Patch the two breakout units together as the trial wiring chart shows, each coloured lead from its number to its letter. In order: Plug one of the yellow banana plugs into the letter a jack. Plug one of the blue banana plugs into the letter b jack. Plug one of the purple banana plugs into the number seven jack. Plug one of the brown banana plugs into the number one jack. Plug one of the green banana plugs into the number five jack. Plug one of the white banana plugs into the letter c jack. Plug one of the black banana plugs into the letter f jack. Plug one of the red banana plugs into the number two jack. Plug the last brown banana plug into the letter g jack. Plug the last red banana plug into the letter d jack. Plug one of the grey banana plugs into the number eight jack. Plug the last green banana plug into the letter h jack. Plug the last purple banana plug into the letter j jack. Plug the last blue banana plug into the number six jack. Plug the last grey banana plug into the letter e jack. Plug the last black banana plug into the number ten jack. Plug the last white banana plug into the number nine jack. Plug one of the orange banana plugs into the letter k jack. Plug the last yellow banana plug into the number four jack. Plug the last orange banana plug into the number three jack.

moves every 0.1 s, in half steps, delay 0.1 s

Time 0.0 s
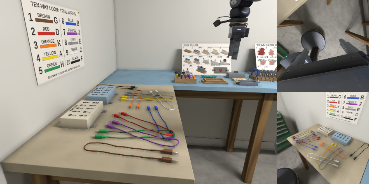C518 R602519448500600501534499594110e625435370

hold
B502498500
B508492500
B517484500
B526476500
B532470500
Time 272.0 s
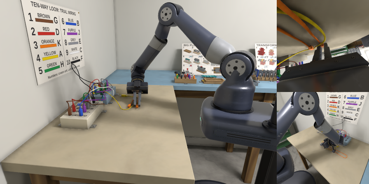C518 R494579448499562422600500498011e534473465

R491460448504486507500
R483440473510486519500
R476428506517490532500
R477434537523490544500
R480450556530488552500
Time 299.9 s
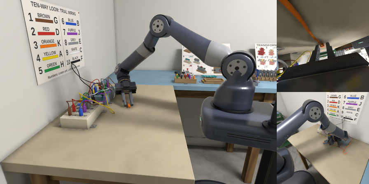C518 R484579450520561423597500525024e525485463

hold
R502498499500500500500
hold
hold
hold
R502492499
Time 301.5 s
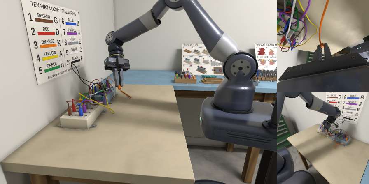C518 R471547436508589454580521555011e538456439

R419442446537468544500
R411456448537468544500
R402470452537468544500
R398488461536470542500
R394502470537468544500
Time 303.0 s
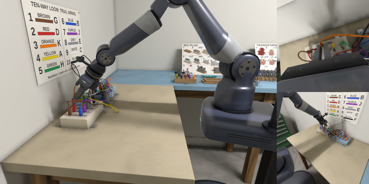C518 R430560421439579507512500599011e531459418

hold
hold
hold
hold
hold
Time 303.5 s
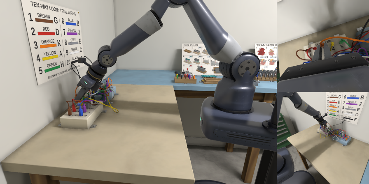C518 R431560421439579507512500599011e531459418

R502498504
R503498505501500502500
hold
R503498501
hold
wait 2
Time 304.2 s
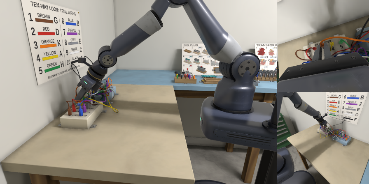C518 R431560422438578508512500599011e531459418

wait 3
R503502501501500502500
R504504500502500504500
R504506500
R503508501
R503510501
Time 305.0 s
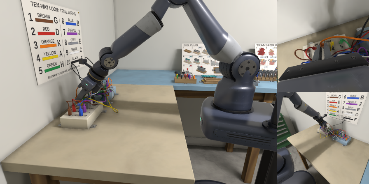C518 R431562422437577509512499599011e531459418

R503510501
R503512501
R503512501498500501500
R504510503
hold
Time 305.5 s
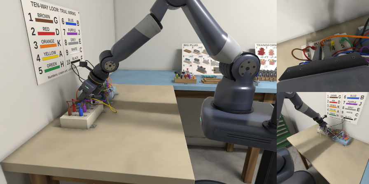C518 R431564421437577508512500599011e530460418

hold
hold
R502514504
R502524504
R504530503
R504532503
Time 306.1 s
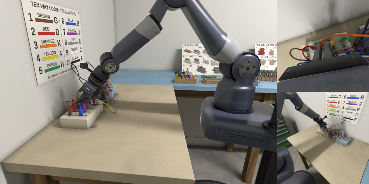C518 R431565421436577507512500599011e529461418

R502536504
hold
R504522503
R504508503
R504502503
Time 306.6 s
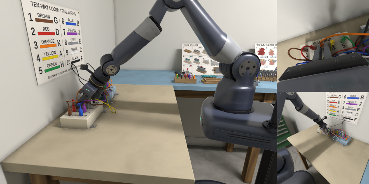C518 R431567421436576507511500599011e528462418

R504500503
R504498503
hold
hold
R504498503502502499513
hold
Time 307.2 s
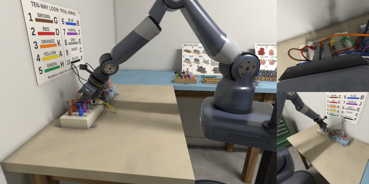C518 R431567421437577507512500599013e528462418

R504498503501500502500
hold
R505492502
R512480501
R522464499499500503500
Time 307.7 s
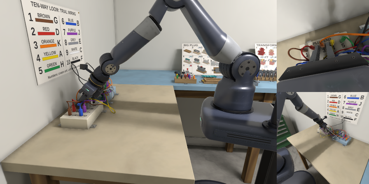C518 R431566422437577508512499599024e530460418

R532448497
R546436496500500504500
R561432495500502504500
R573436493502504504500
R583446494502504504500
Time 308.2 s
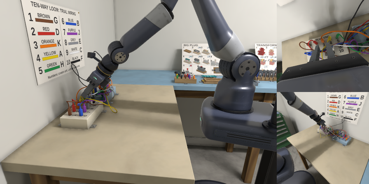C518 R441553421435575508513500599024e541450418

R588460494502504504500
R592470494504504503500
R600478492503504501500
R612484493501504502500
R618490492499502503500
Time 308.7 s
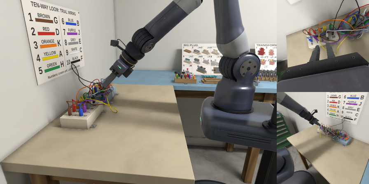C518 R468542418433573513517498599024e568437417

R616496493499500503500
R603500493499498503500
R592504494497498504500
R579506495497498504500
R566506497498496501500
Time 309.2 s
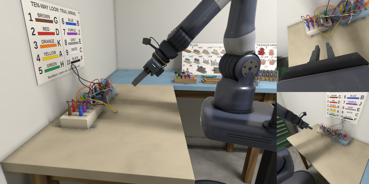C518 R496541416430571511516499599024e590433419

R551506498
R538504498499498498500
R524502499
R512502501500498500500
R503502501
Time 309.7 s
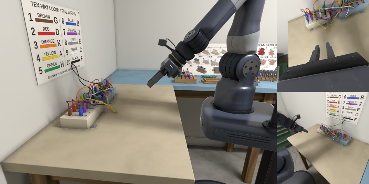C518 R507542415430571509513500599024e598433420

hold
hold
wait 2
R498500501
hold
R498500501
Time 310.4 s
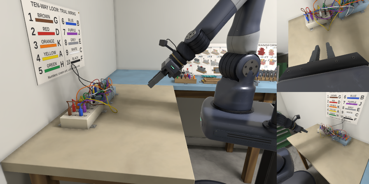C518 R507542415430571509513500599024e598433420

hold
hold
hold
hold
hold
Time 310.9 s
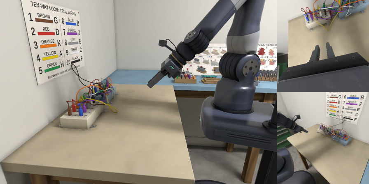C518 R507542415430571509513500599024e597433420

hold
hold
hold
hold
hold
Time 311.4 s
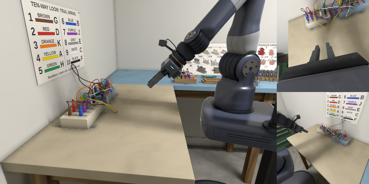C518 R507542415430571509513500599024e597433420

done
